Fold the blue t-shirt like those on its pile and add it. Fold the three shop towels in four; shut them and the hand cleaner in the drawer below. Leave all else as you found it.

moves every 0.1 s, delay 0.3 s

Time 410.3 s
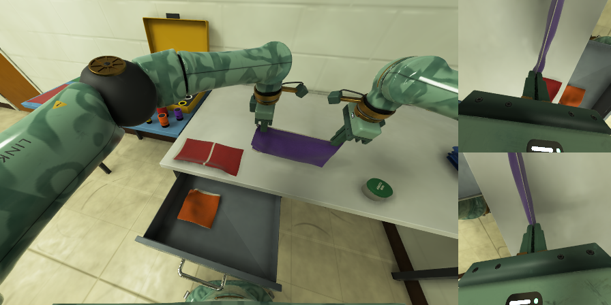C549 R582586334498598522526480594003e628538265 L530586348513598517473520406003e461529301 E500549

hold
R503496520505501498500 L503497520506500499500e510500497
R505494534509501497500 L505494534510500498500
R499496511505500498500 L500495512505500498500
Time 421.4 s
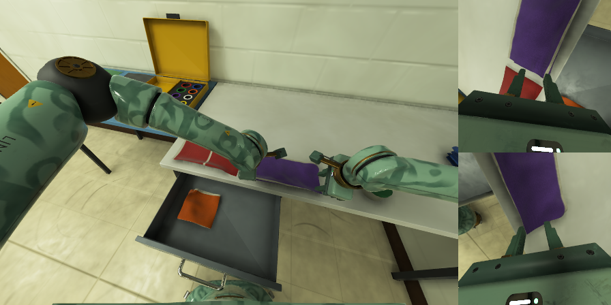C549 R574611314505593537539464585045e632548256 L519610328518589541490543410045e444528304 E500549

R497492503490510505503 L489492502489489499503e494493499
R495494505493512504500 L486495506492488499500
R493496507495514502504 L483497511494487499503
R491498508496515501500 L482498513495486500500
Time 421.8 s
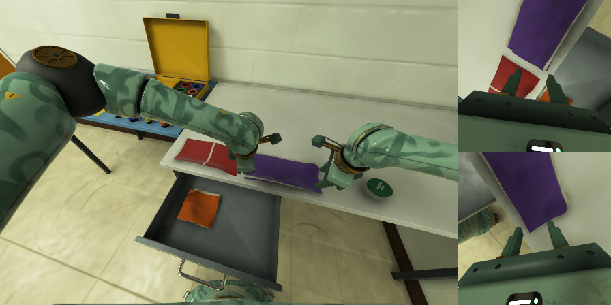C548 R573607316501598522553481583054e630545261 L514607328513595529503528404054e441526304 E500549

R491498509496515501503 L482498514495485500504
R492498508496515502500 L482498513495485500500
R492498508497515502504 L482498513496485499503
R491498507497515501500 L482498513496485499500
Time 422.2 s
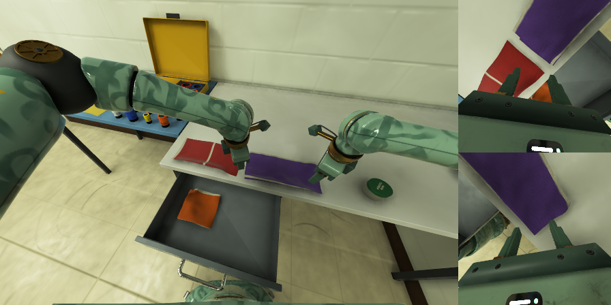C549 R570606319502599515569488571061e627544268 L507606334509597523522521405061e437525304 E500549

R491498508496515501503 L482498512495485499504
R491498508496515502500 L482498513495485499500
R491498508497515502504 L483498513496485500504
R491497508497515502500 L483498512496486500500
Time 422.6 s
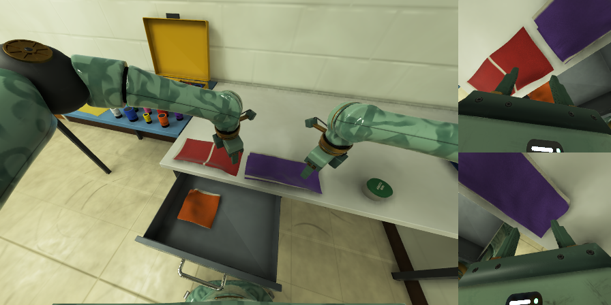C548 R567606323502600509584493554068e622544274 L500605339506598518543514411068e434525304 E500549

R491497508497514501503 L483498512495486499503
R491498508496515501500 L482498513495485499500
R491499507497515502500 L482498513496485500500
R491500507498515502500 L484501510497485500500
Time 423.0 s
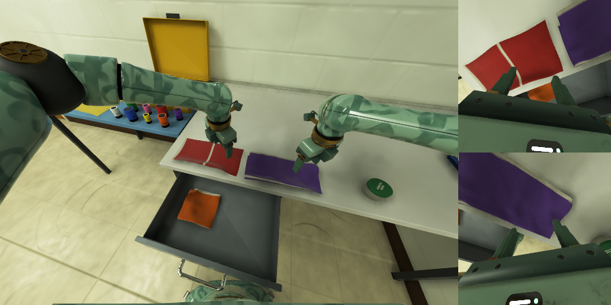C548 R563605326501600504594498535075e618542279 L493605345503599512561507421075e432525304 E500549

R491503505499515501500 L487503507497485500500
R491504505500515500500 L488505506497485500500
R492505505501515499500 L488505506498485500500e501500500
R491505505501515500500 L488505505498485500500e501499500
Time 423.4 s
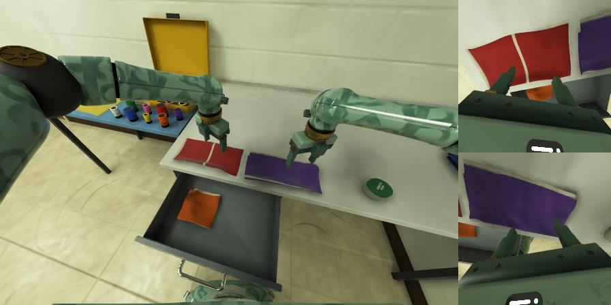C548 R559605329499600500599501514075e614542283 L486605349502600507577503436075e430527304 E500549

R490505504500515500500 L488504505498485500500
R491505504500515500500 L488505506497485500500
R491504505500515500500 L488505506498485500500
R493503504501512500500 L490504504498487500500e497509501
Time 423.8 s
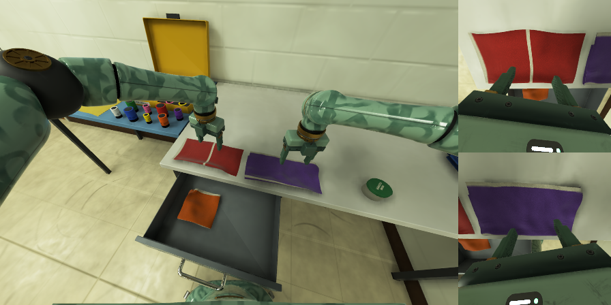C548 R555608331500600500600500492075e611542286 L481608352501600503589501454075e431527304 E500549

R495502502501509500500 L492502503499491501500e497509501
R497501501 Le498507501
L499500500500499500500
hold
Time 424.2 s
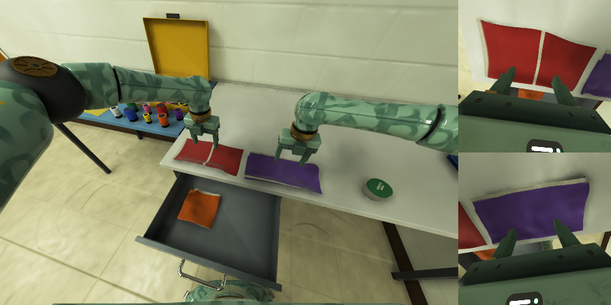C548 R552609333500600501597500474075e608542289 L477610354500600500596500471075e430530304 E500549

hold
R500504499 L500504499
R499509499 L501509498
R498514500 L503514497
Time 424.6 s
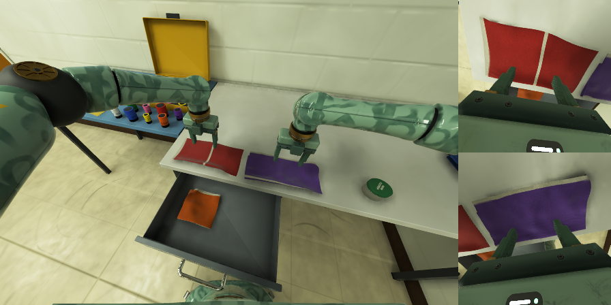C548 R552609333500600501596500473075e608542289 L477609354500600500596500472075e429531304 E500549

R497517500 L504518497500499500500
R497520499499500500500 L504520497
R497520499 L503519497
R497516500 L503516497
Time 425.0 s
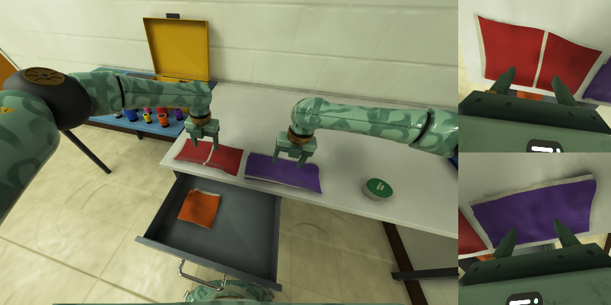C548 R551615333500600500596500473075e607545289 L478615353500600500596500473075e430534305 E500549

R498511500 L502511497
L501506498
hold
hold
